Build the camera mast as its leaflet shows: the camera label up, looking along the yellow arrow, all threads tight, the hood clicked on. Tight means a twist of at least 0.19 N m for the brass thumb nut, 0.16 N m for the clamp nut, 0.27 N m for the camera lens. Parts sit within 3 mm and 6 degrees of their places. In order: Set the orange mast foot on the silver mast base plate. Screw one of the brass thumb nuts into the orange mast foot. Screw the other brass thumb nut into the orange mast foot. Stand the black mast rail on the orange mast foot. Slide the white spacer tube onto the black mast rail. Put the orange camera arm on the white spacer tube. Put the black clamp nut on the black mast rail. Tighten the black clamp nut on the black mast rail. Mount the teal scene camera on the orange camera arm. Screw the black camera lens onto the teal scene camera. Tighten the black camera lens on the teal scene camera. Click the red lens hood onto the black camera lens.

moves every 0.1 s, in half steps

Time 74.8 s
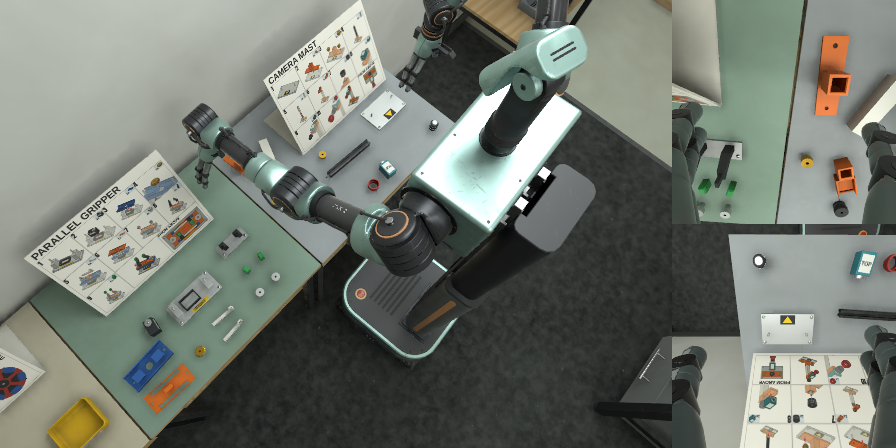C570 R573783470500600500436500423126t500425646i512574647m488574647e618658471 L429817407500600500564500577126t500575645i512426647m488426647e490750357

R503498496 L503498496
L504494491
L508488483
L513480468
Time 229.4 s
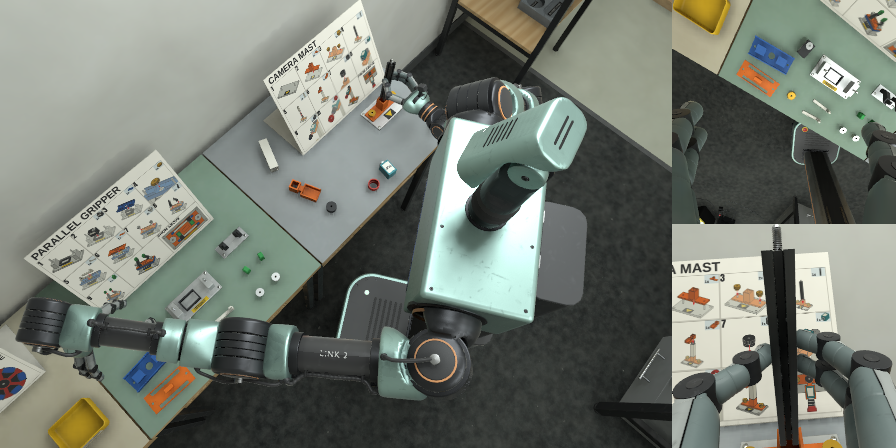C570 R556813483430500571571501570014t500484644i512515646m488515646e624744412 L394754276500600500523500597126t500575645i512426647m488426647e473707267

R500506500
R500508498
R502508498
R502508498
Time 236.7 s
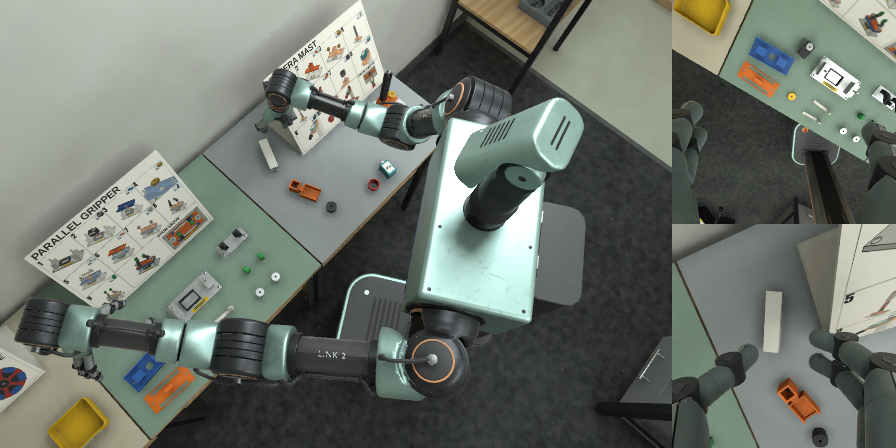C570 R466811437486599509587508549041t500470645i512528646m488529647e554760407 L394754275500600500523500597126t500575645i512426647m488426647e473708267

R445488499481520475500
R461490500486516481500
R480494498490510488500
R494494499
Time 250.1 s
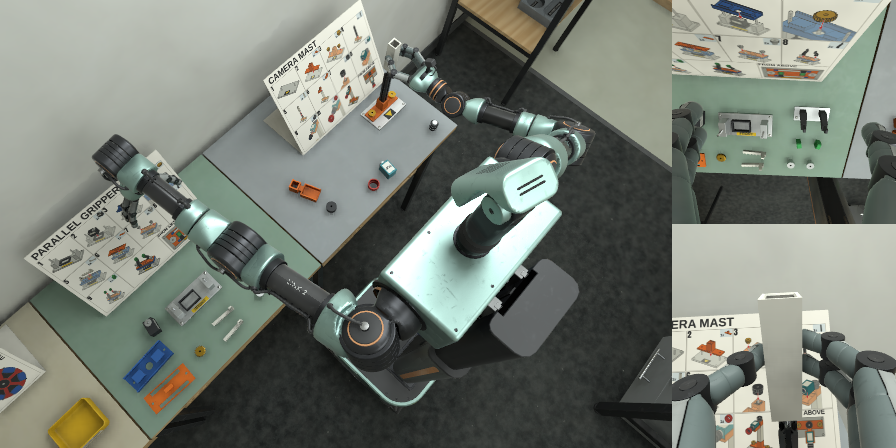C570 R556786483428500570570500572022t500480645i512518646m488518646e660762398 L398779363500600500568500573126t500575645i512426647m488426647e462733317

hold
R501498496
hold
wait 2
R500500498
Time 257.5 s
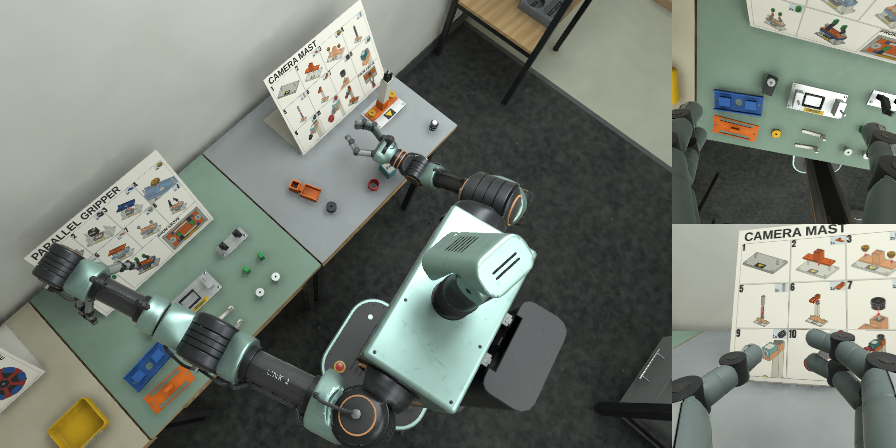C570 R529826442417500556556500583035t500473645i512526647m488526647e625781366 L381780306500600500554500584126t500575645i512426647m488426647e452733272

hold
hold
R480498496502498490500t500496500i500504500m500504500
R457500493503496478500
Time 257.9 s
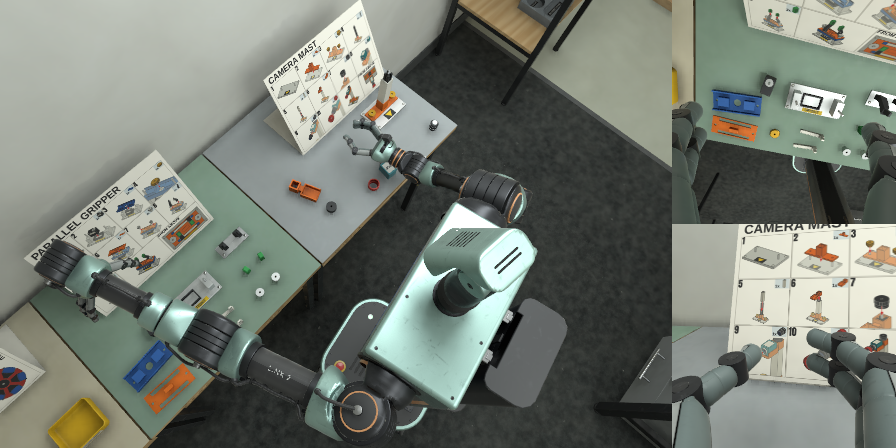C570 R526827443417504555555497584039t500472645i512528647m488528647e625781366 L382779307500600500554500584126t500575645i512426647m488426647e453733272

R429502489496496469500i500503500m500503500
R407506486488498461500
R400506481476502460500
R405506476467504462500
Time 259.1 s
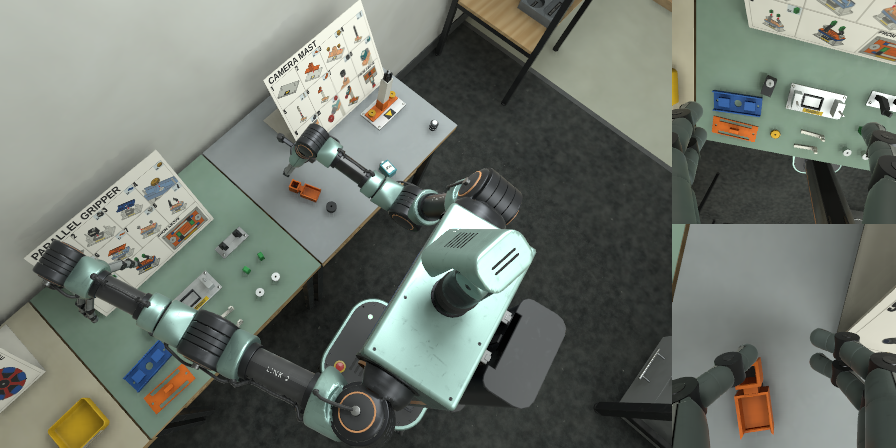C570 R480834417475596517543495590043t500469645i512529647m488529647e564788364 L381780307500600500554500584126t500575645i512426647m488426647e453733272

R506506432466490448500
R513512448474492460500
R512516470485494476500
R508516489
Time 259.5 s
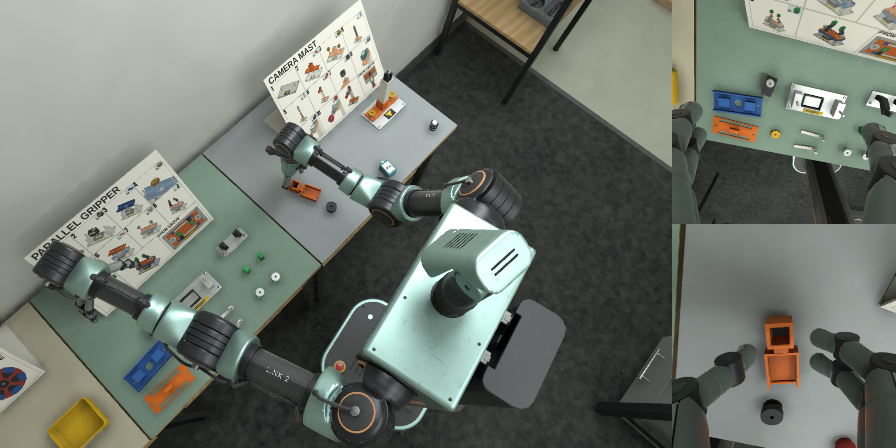C570 R482837407500600500536500593043t500469645i512529647m488529647e550782364 L381780307500600500554500584126t500575645i512426647m488426647e453733272

R505510497
hold
hold
hold
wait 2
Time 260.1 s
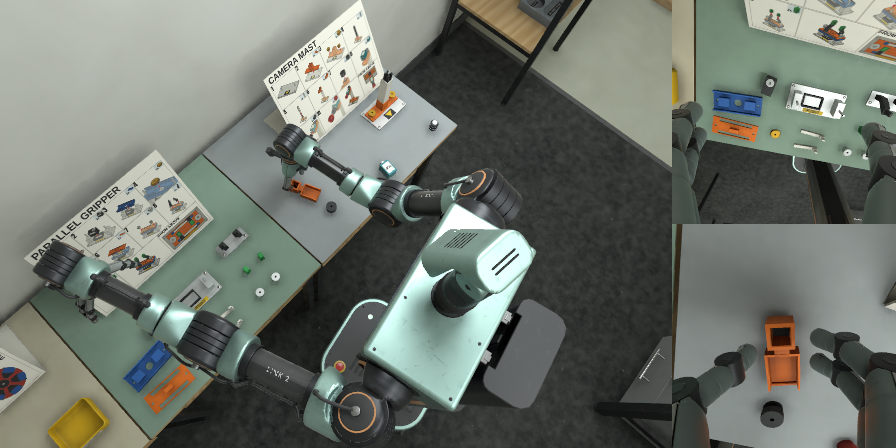C570 R482838407500600500536500593043t500469645i512529647m488529647e550782364 L381780306500600500554500584126t500575645i512426647m488426647e453733272

R502500500
hold
hold
R502506498
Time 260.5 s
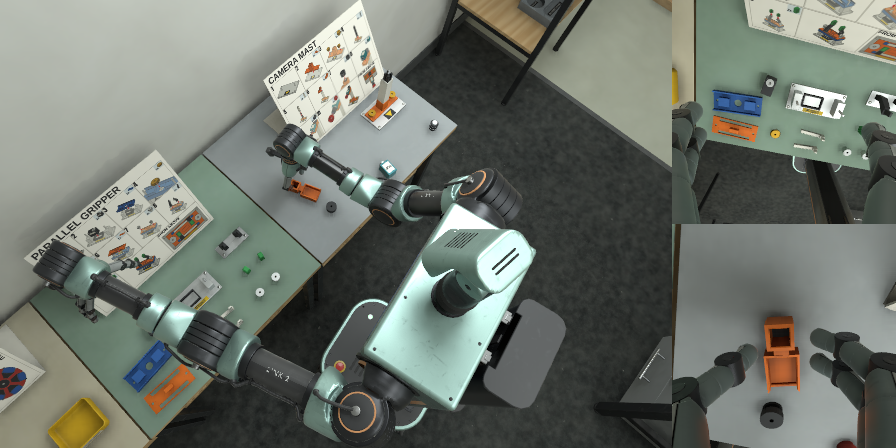C570 R482839408500600500537500593043t500469645i512529647m488529647e550781364 L381779307500600500554500584126t500575645i512426647m488426647e453733272

R501516496498500500500
R501528494
R499534494
R501534496
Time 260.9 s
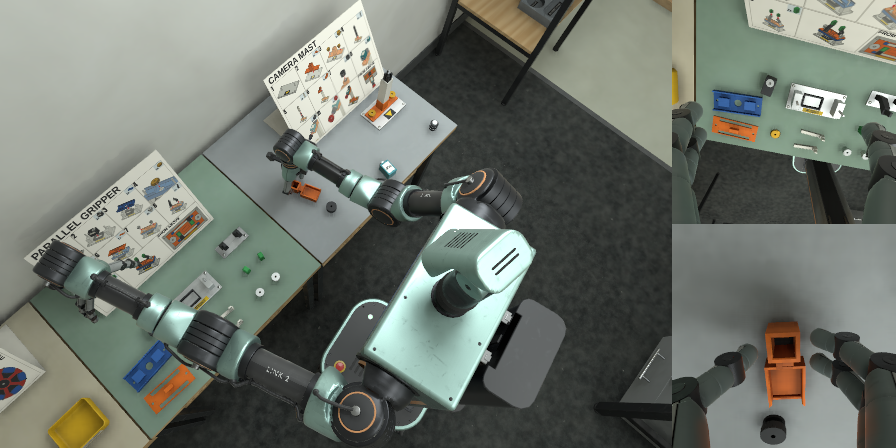C570 R482846407500600499537501593043t500469645i512529647m488529647e549781364 L381780307500600500554500584126t500575645i512426647m488426647e453733272

R502526498
R502518498
R502510498
hold
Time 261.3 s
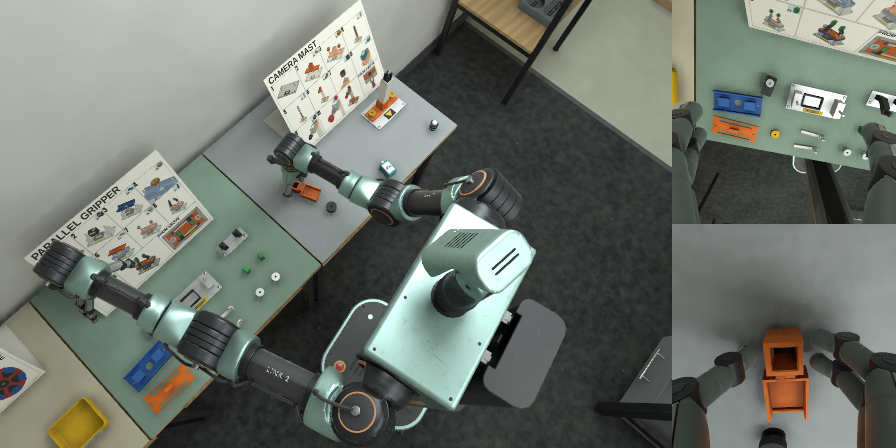C570 R482850407500600499537501593043t500469645i512529647m488529647e549781364 L381779307500600500554500584126t500575645i512426647m488426647e453733272

hold
Rt500504500i500496500m500495500
Ri500495500
Rt500504500i500495500m500495500
Rt500504500i500495500m500494500
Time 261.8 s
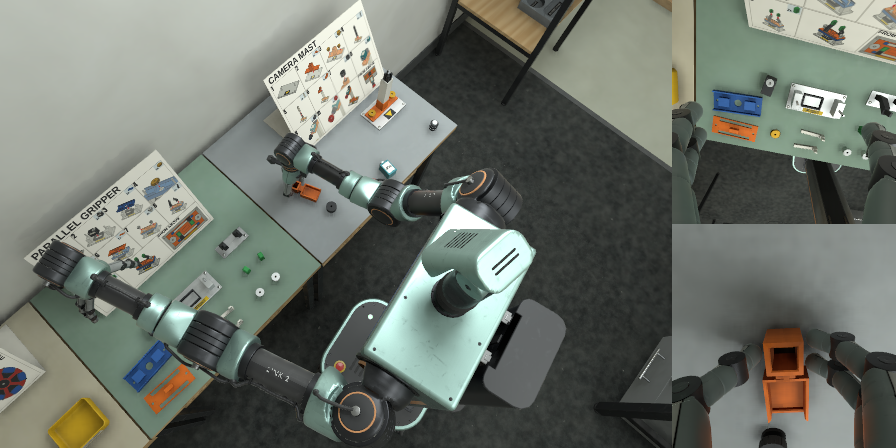C570 R482850406500600499537501593035t500473645i512525647m488525647e549781364 L381780307500600500554500584126t500575645i512426647m488426647e453733272

Rt500504500i500495500m500495500
Rt500504500i500495500m500494500
Rt500504501i500495500m500494500
Rt500499500i500495500m500499499
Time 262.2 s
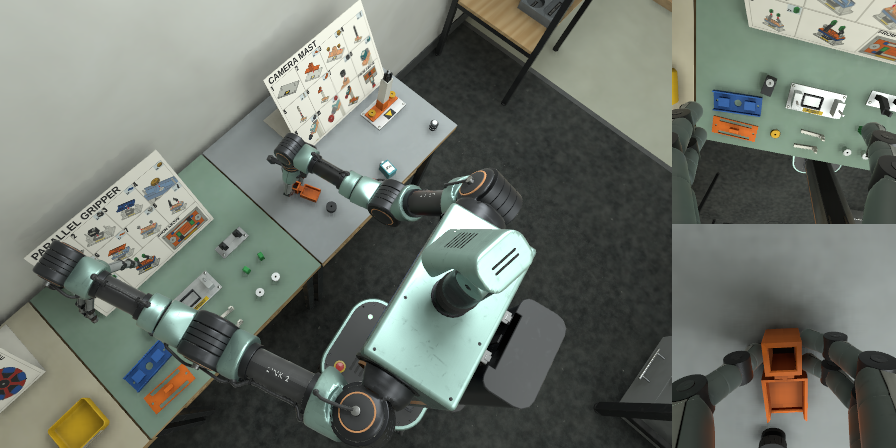C570 R482849407500600500537500593027t500476646i512521647m488520647e549781364 L381779307500600500554500584126t500575645i512426647m488426647e453733272

Rt500510497i500492498m500492497
Rt500521491i500485494m500484493
Rt500530486i500479491m500477491
Ri500479491
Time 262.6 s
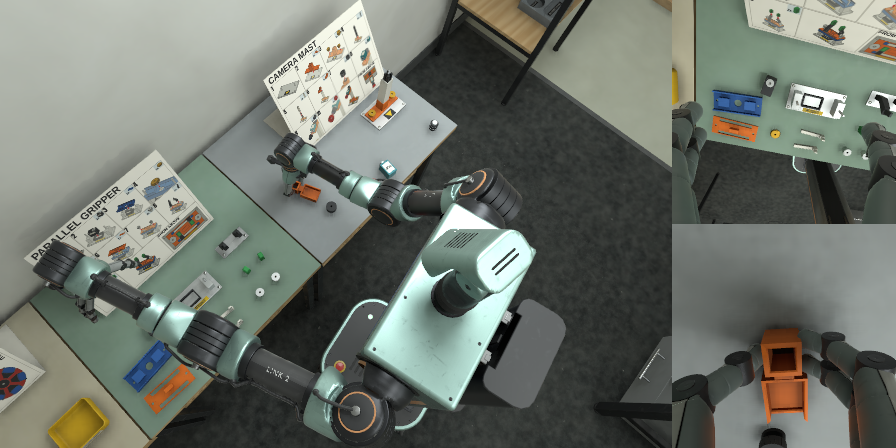C570 R482850407500600499537501593024t500478645i512519646m488519646e549781364 L381780307500600500554500584126t500575645i512426647m488426647e453733272

Ri500478491m500477491
Rt500528487
hold
R502494498
R502480498
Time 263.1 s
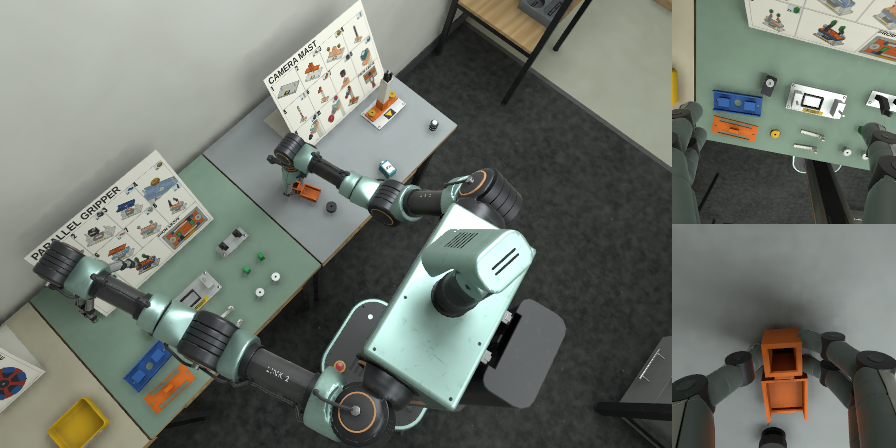C570 R482849406500600500537500593024t500478645i512519646m488519646e549781364 L381780307500600500554500584126t500575645i512426647m488426647e453733272

R504464501
R512446509
R524434521500504498500
R542438542500506500500
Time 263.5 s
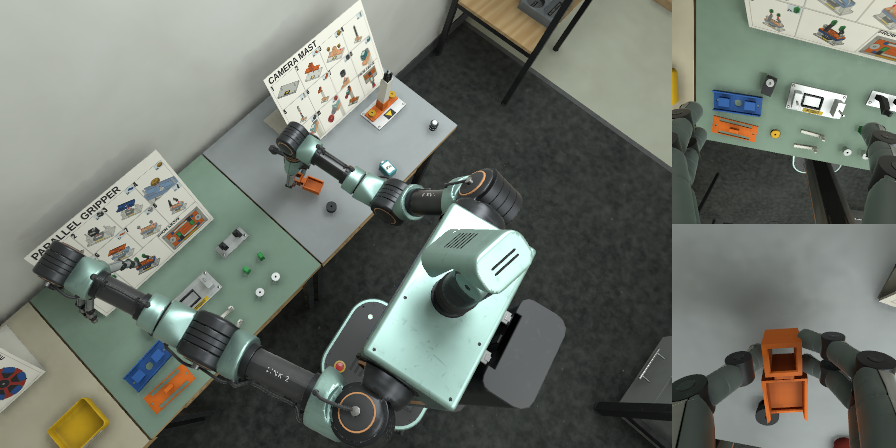C570 R485837410500600500538500592024t500478645i512519646m488519646e551782365 L381780306500600500554500584126t500575645i512426647m488426647e453733272

R559446559500508500500
R569452570500510500500
R569454572500510500500
R571454572500510500500
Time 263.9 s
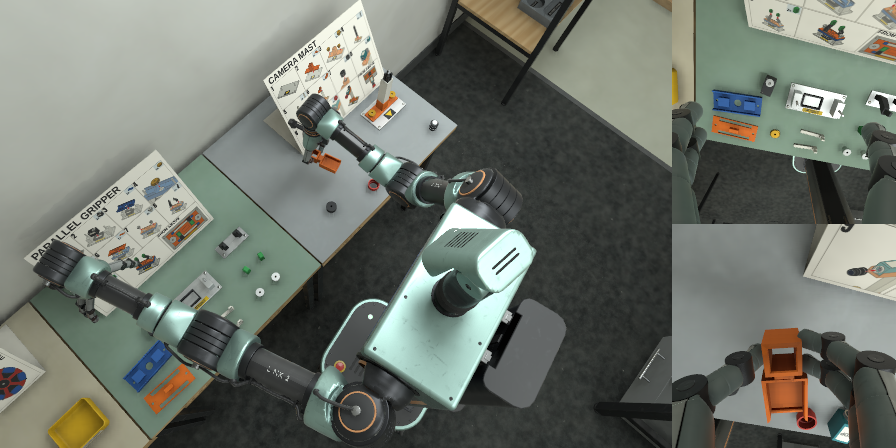C570 R499827426500600500545500589024t500478645i512519646m488519646e561781377 L381779307500600500554500584126t500575645i512426647m488426647e453733272

R571454570498510500500
R569454568498510498500
R567452569500510498500
R569454570500510500500
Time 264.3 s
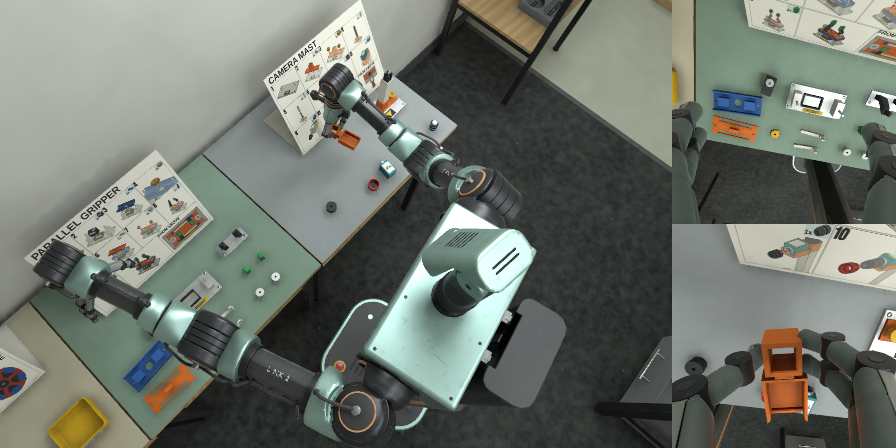C570 R514817442500600500551500586024t500478645i512519646m488519646e573776390 L381779307500600500554500584126t500575645i512426647m488426647e453733272

R569454570500510500500
R571452570502510500500
R569454568500510500500
R568454567500510500500
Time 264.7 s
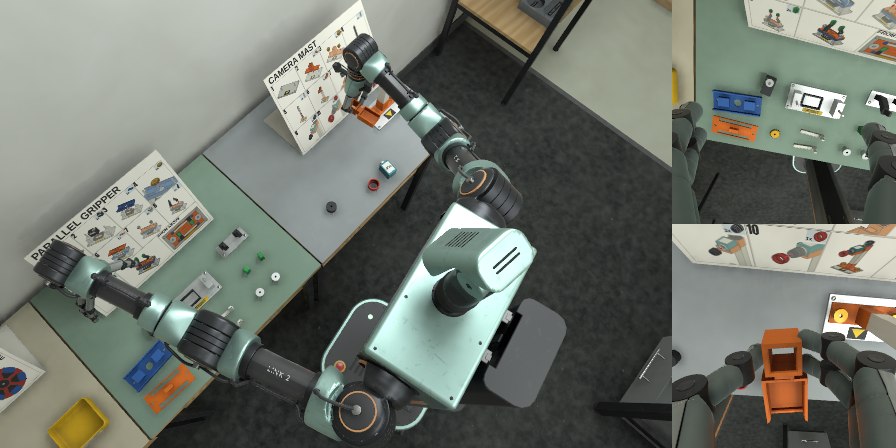C570 R529807458500600499558500581024t500478645i512519646m488519646e583767401 L381779307500600500554500584126t500575645i512426647m488426647e453733272

R569452570502510500500
R571454570502510500500
R568454567500510500500
R568454565500510498500
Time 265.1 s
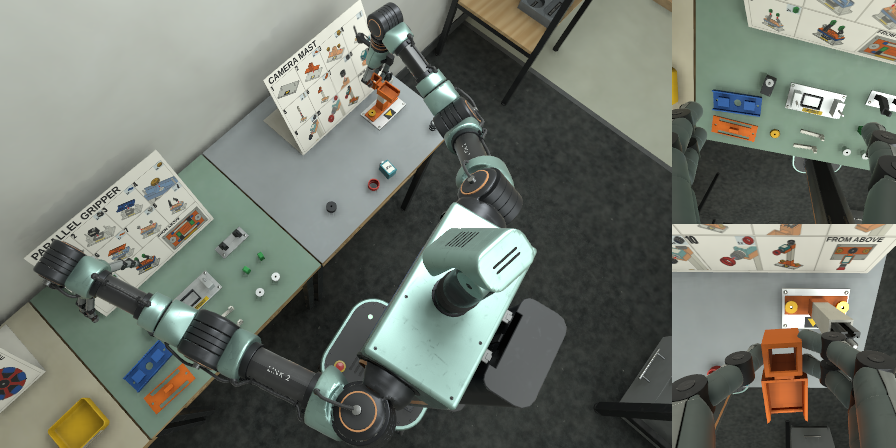C570 R544797474500600500564500577024t500478645i512519646m488519646e589756409 L381779307500600500554500584126t500575645i512426647m488426647e453733272

R564456563502508498500
R551474550502506500500
R534492532500506500500
R518504512
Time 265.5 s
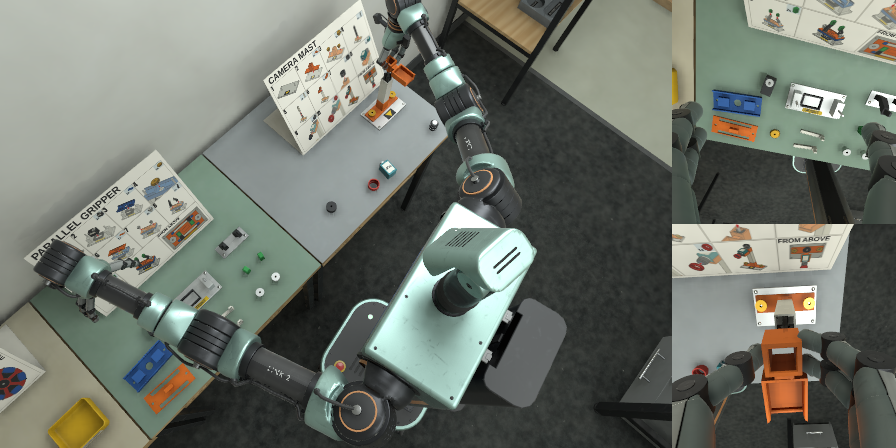C570 R553793485499600499568501573024t500478645i512519646m488519646e588748413 L381779307500600500554500584126t500575645i512426647m488426647e453733272

R504508501502500498500
hold
hold
hold
hold
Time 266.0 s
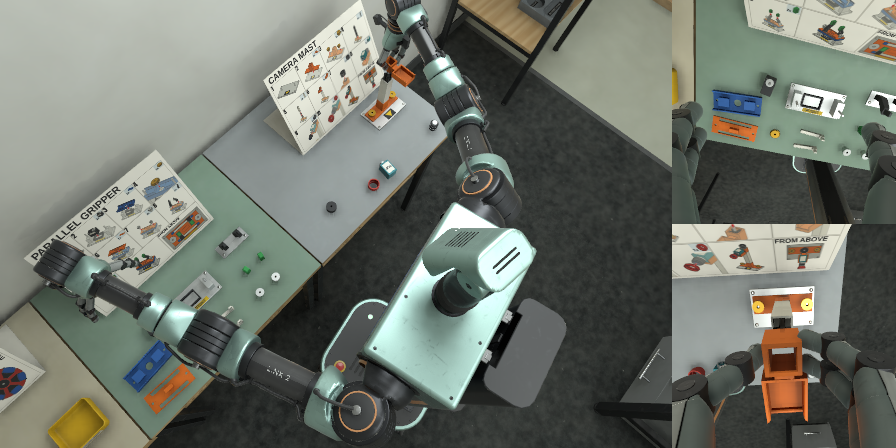C570 R554795485500600500568500574024t500478645i512519646m488519646e588748413 L381779307500600500554500584126t500575645i512426647m488426647e453733272

hold
R502496492
R500496492
hold
hold
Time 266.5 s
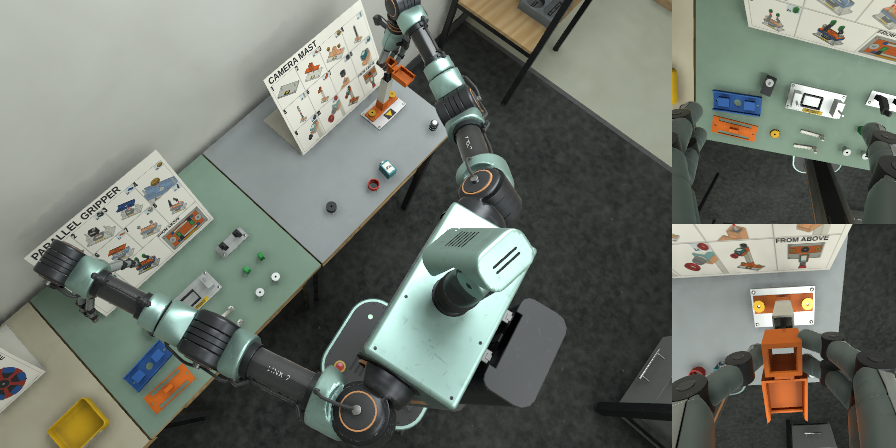C570 R553795484500600500568500574024t500478645i512519646m488519646e588749413 L381779307500600500554500584126t500575645i512426647m488426647e453733272

hold
R503498496
R503502496
R503506496
R503508495500502498500
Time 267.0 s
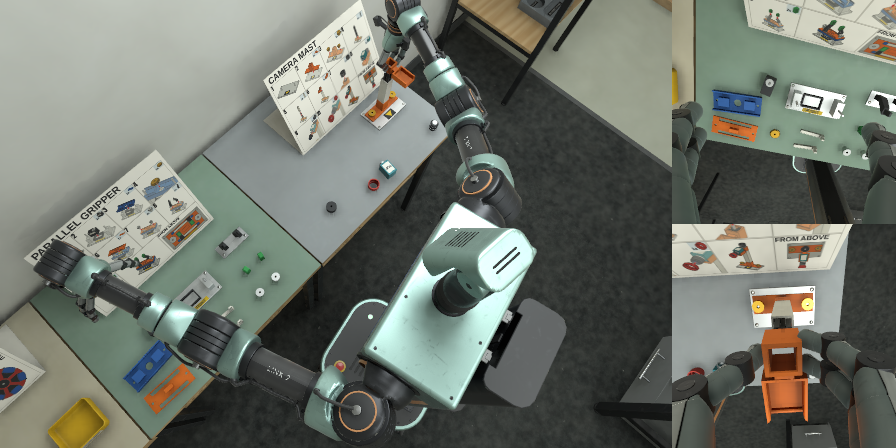C570 R554796484500600500568499573024t500478645i512519646m488519646e588749413 L381779307500600500554500584126t500575645i512426647m488426647e453733272

R503508495
R501508496
R501508496
R501506496
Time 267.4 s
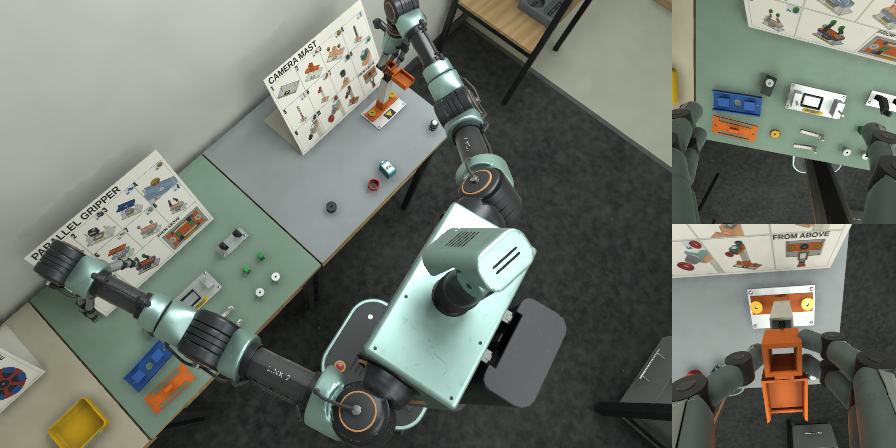C570 R554799484501600500568499573024t500478645i512519646m488519646e588750413 L381779307500600500554500584126t500575645i512426647m488426647e453733272

R501506496
R501504496
R501502494i500477490m500478492
R503500495
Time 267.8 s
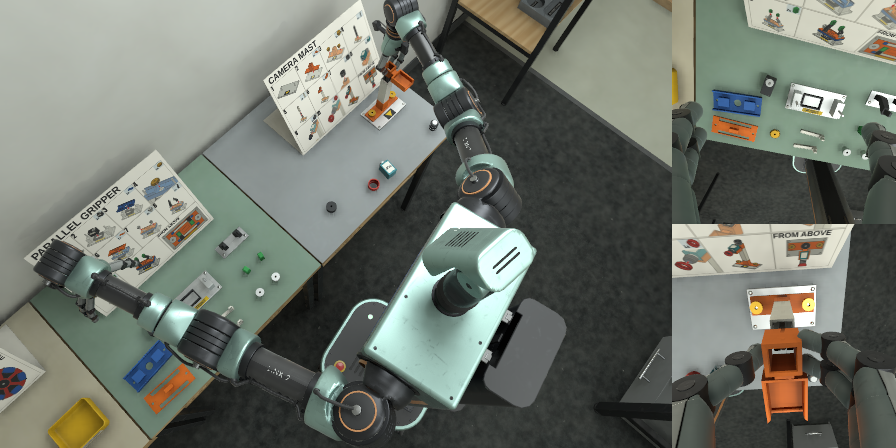C570 R554800484501600500568499573024t500478645i512519646m488519646e588750412 L381779307500600500554500584126t500575645i512426647m488426647e453733272

R503498496
hold
hold
R501504496
R501514496
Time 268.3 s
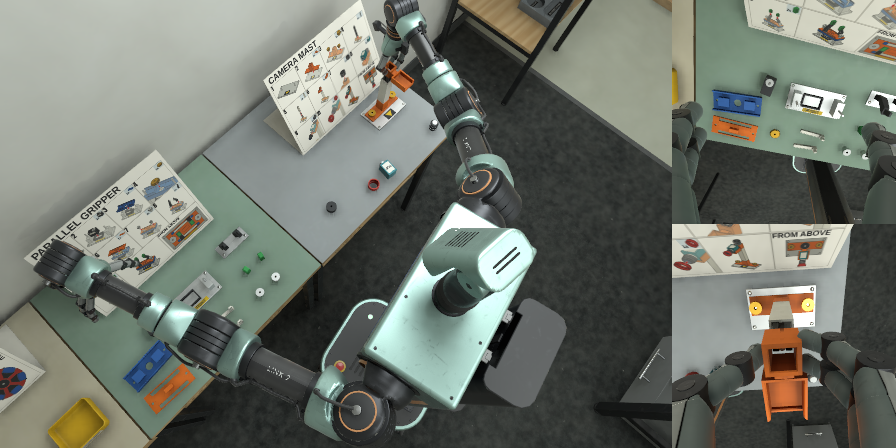C570 R554801484501600501568499573024t500478645i512519646m488519647e588750412 L381779307500600500554500584126t500575645i512426647m488426647e453733272

R501524496
R501528496
R501522496
R501514494
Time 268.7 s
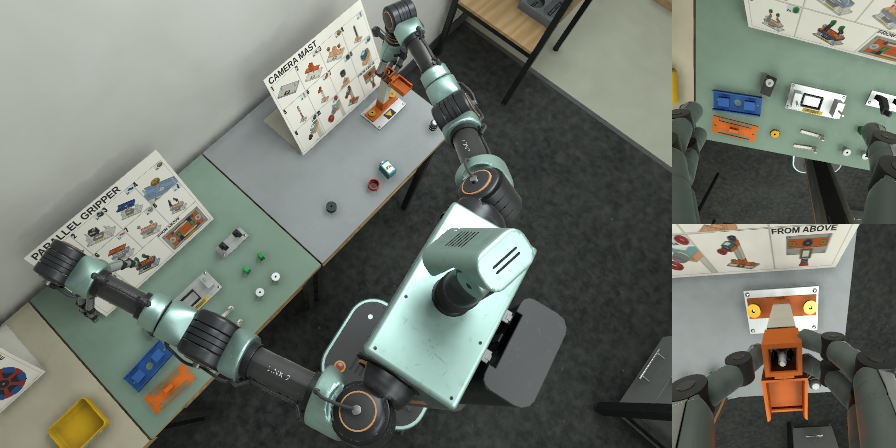C570 R554807484501600500568499573024t500478645i512519646m488519647e587752411 L381779307500600500554500584126t500575645i512426647m488426647e453733272

R501508496
R501504496
hold
hold
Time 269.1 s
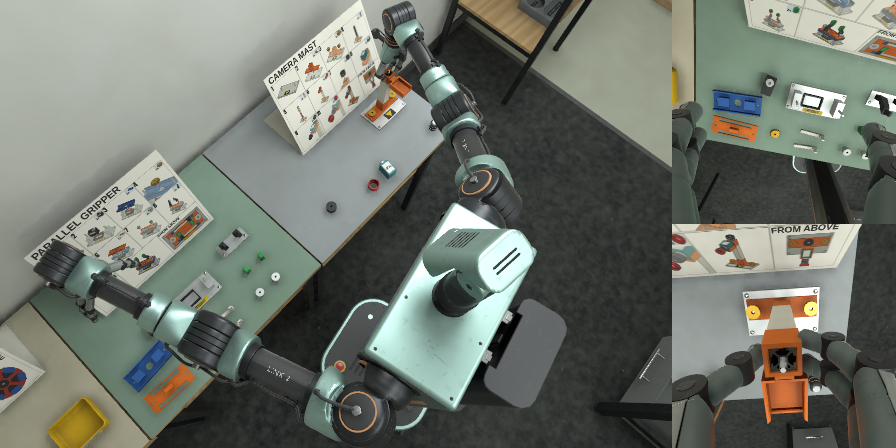C570 R554808484501600501568499573024t500478645i512519646m488519647e586752411 L381779307500600500554500584126t500575645i512426647m488426647e453733272

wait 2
Rt500515495i500488496m500488497
Rt500500501i500499500m500499500
Rt500499500i500501500m500501500
Rt500498500i500503500m500503500
Rt500497499i500504499m500504499
Rt500496500i500506500m500507500
